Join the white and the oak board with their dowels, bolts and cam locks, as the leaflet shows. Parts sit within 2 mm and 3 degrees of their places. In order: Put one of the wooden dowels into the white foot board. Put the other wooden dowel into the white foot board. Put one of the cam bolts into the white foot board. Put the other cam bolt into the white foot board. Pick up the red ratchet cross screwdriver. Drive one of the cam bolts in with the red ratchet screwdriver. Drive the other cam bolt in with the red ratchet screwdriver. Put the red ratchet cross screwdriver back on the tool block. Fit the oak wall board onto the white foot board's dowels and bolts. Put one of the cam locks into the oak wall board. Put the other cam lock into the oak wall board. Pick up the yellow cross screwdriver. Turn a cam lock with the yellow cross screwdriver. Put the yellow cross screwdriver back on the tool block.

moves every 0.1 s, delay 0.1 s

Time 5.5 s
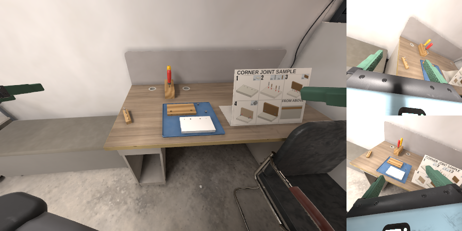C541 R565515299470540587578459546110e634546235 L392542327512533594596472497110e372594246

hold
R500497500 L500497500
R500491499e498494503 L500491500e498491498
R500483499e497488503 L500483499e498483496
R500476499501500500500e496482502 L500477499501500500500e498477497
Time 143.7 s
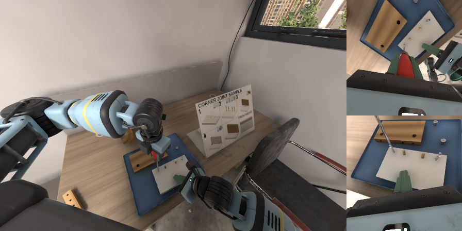C541 R503636305442567545560499580000e599610238 L484605310499600501577501436027e407553311

L500508502499560501500e499497500
L500508501499559501500e499499500
L500508501500558501500e498499500
L499508501500559501500
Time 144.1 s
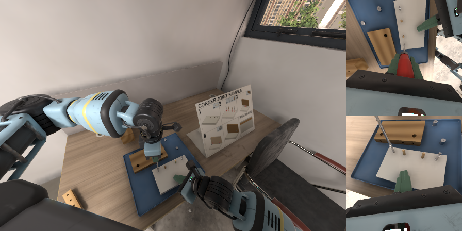C541 R503636305441567545560499580000e599610238 L484605310498600501500501400027e407551311

L499508501499559501500
L500508502499559501500
L500508501499559501500
L500508501499559501500e497499499
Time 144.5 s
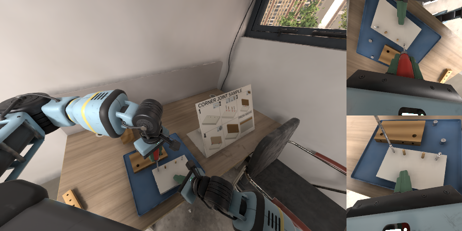C541 R503636305441567545560499580000e599610238 L484605310499600501424500435027e407549311

L500508501499558500500e498497499
L500508501499559500500e498499499
L500508501500559501500e498501500
L500508501500559501500e499501500
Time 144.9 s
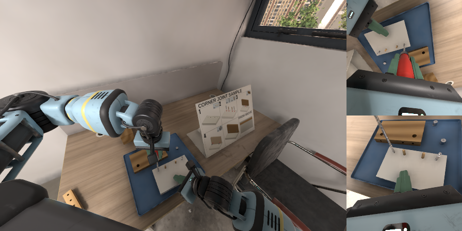C541 R503636305442567545560499580000e599610238 L484606310499600501401499517027e406548311

L500508501499559501500e499501500
L500508501499559501500e499500500
L500508501499556500500e498501499
L500508501500535500500
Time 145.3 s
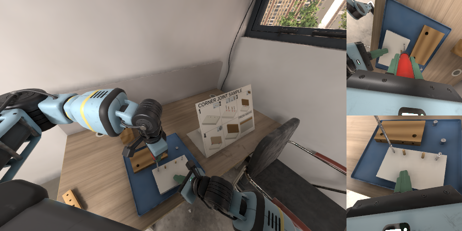C541 R503636305441567545560499580000e599610238 L483605310499600501449499586027e406546311

hold
hold
hold
L500508501500477499500
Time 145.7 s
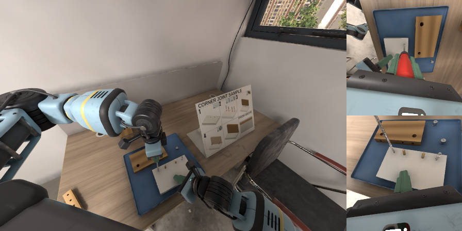C541 R503636305442567545560499580000e599610238 L483606310500600501477499597027e406546311

L500508501500453499500
L500508501500444498500
L500508501501443498500e498505499
L500508501501442499500e500503500
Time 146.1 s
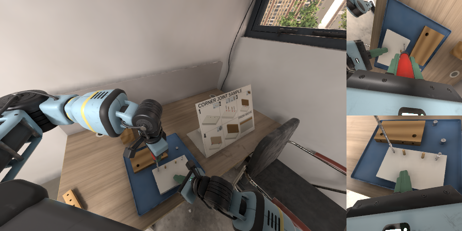C541 R503636305442567545560499580000e599610238 L483606310500600501429499570027e406548311

L500508501500442499500e500505500
L500508501500442498500e499508499
L499508501500442498500e499507499
L500508501500442498500e499508499
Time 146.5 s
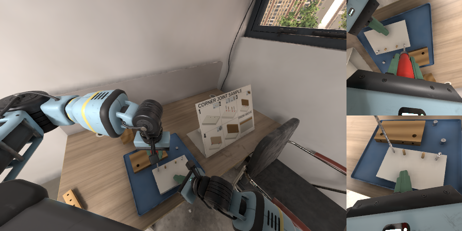C541 R503636305442567545560499580000e599610238 L484606310499600502400499491027e407549311

L500508501501442499500e500507500
L500508501501442499500e500506500
L500508501500442498500e499507499
L500508501500443498500e499508499
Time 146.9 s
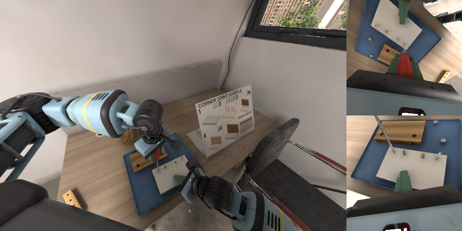C541 R503636305441567545560499580000e599610238 L483606310498600502443500418027e407550311

L500508501501442498500e499508499
L500508501501441499500e499508499
L500508501500442498500e498508498
L500508501500442498500e498507498
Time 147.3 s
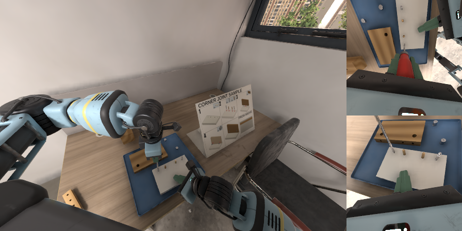C541 R503636305442567545560499580000e599610238 L484606310498600501526501404027e407551311

L499508501501442499500e498507499
L500508501501442499500e499508499
L500508501500442499500e498507499
L499508501500442499500
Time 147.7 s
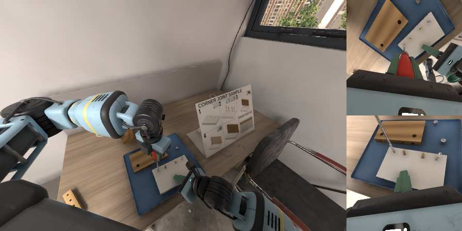C541 R503636305441567545560499580000e599610238 L484606310499600501591501459027e407553311

L499508501501442499500
L499508501501442499500
L499508501500442499500
L499508501500442499500
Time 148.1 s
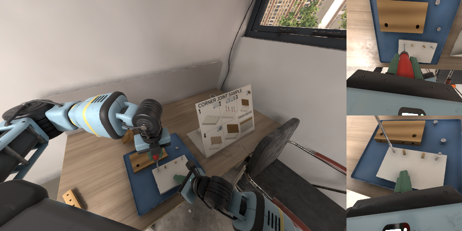C541 R503636305441567545560499580000e599610238 L483606310499600501591500542027e407555310

L499508501500446499500e499506498
L500508501500466499500e499503499
L500508501500488500500
hold
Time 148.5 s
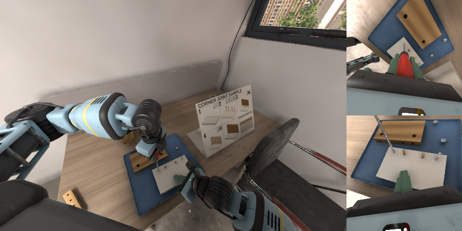C541 R503636305442567545560499580000e599610238 L483606310500600501540500592027e406557310

hold
L499508501500524500500
L499508501499548501500
L500508501499556501500
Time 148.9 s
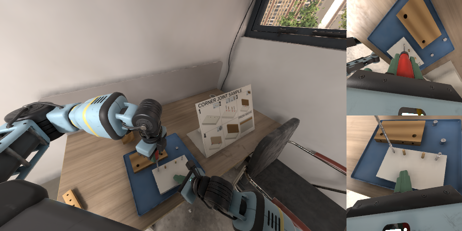C541 R503636305441567545560499580000e599610238 L483606310500600501551500586027e406556310

L500508501499558501500e500497500
L499508501500559501500e499496500
L499508501500559501500e499498500
L500508501500559501500
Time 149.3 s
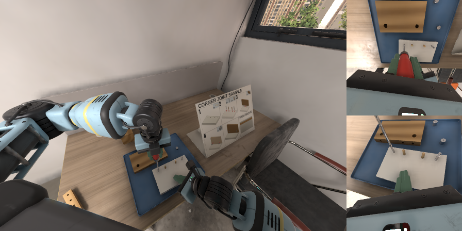C541 R503636305442567545560499580000e599610238 L484606310499600500598501518027e406554310

L500508501499559501500
L500508501499558501500
L499508501499559501500e499498500
L499508501500559501500e499497500
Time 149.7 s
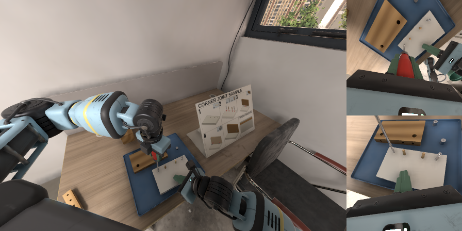C541 R503636305441567545560499580000e599610238 L484606310499600500577501437027e407553311

L499508501500558501500e500498500
L500508501499559501500e499499500
L500508502499559501500e500499500
L500508501499559501500
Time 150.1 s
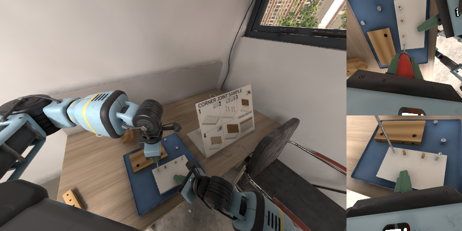C541 R503636305441567545560499580000e599610238 L484606310498600501501501400027e407551311

L499508501500559501500
L499508501500559500500
L500508502499559501500e497500499
L500508501499559501500e500498500
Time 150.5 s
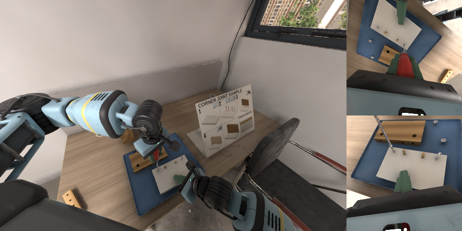C541 R503636305441567545560499580000e599610238 L483606310499600502424500435027e406550311

L500508501500559501500e499498500
L500508501500558501500e499500500
L500508501500559501500e499502499
L500508501499560501500e498502499
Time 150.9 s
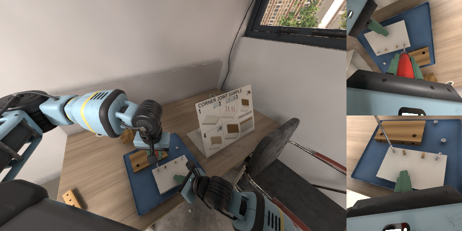C541 R503636305441567545560499580000e599610238 L483606310499600502401499516027e406548311

L500509501499559501500e499500500
L500509501500559501500e499499500
L500509501500555501500e499501500
L500508501499534500500e499501500
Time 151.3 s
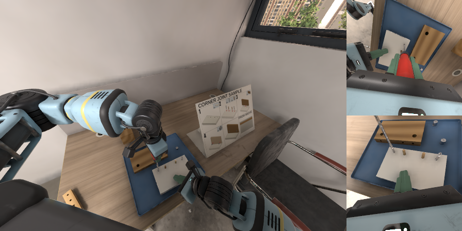C541 R503636305442567545560499580000e599610238 L483606310500600501450499586027e406547311

L500508501500513500500e499503500
hold
hold
L500508501500477499500
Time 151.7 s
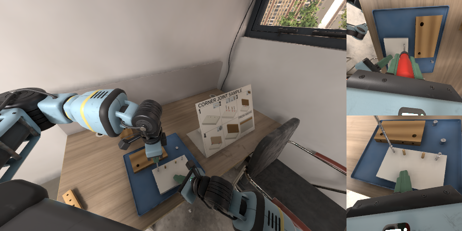C541 R503636305442567545560499580000e599610238 L483606310500600501477499597027e406546311

L500508501500453499500
L500508501500444498500
L499508501500443498500e499505499
L500508501500442498500e499504499
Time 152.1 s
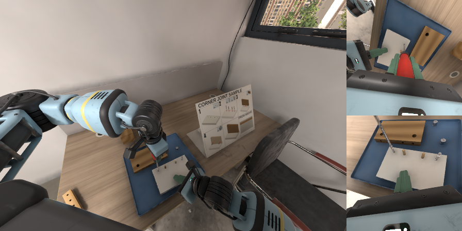C541 R503636305442567545560499580000e599610238 L484606310500600501429499570027e406548311

L500508501500442499500e501505500
L500508501500442499500
L500508501501442499500
L500508501501442498500
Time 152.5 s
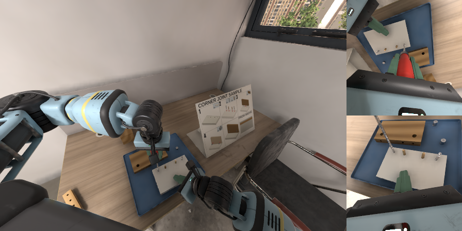C541 R503636305441567545560499580000e599610238 L483606310499600501400499491027e407548311

L499508501500442498500
L500508501500442498500e499506499
L500508501501441499500e500504500
L500508501501442499500e499507499
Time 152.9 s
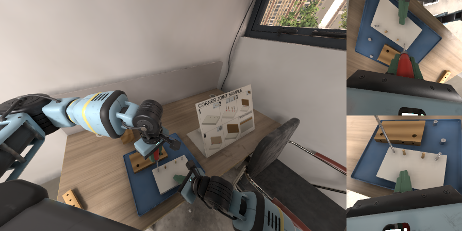C541 R503636305442567545560499580000e599610238 L483606310499600501443500418027e407550311

L500508501501443498500e497509498
L500508501500442498500e498507499
L500508501500442498500e498507499
L500508501501442498500e498508498
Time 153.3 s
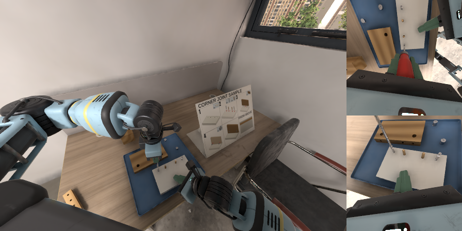C541 R503636305441567545560499580000e599610238 L484606310498600501526501404027e407552311

L500508501501442499500e498507499
L500508502500442499500
L499508501500442499500
L499508501501442498500
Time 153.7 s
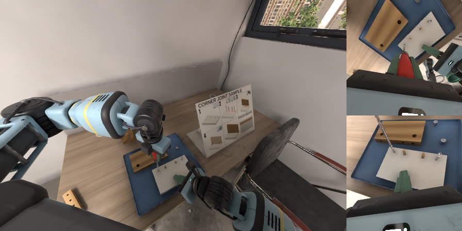C541 R503636305441567545560499580000e599610238 L484606310498600500591501458027e407553311

L499508501501442499500
L500508501500442499500e499505499
L500508501500441499500
L499508501500442499500
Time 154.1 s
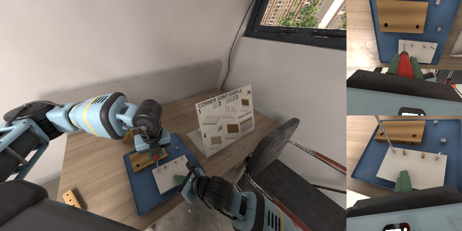C541 R503636305442567545560499580000e599610238 L484606310499600500591500542027e407555310

L499508501500446499500
L499508501500466499500
L500508501500491500500
L500509501500522501500
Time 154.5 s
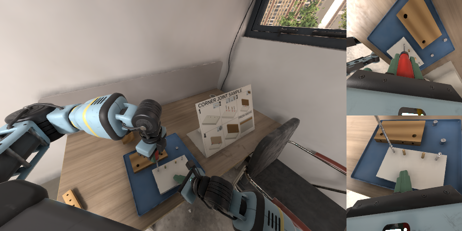C541 R503636305441567545560499580000e599610238 L483606310500600500540500592027e406557310

L500509501500546501500e499498500
L499509501499556501500e498496500
L499509501499560501500e499498500
L499509501499561501500e499499500
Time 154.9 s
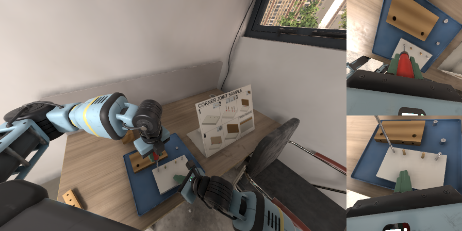C541 R503636305442567545560499580000e599610238 L484606310500600500582500558027e406556310

L499509501499560501500e500499500
L500509501500560501500e500499500
L500509501500561501500
L500509501500561501500
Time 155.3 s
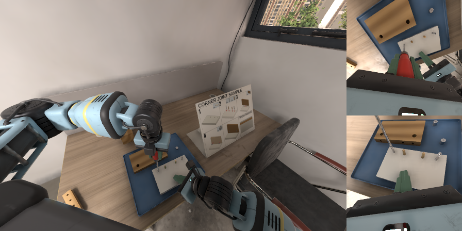C541 R503636305442567545560499580000e599610238 L484606310499600500596501473027e407553311

L499509501499560501500
L499509501499560501500
L499509501499560501500e499497500
L500509501500560501500e499496500
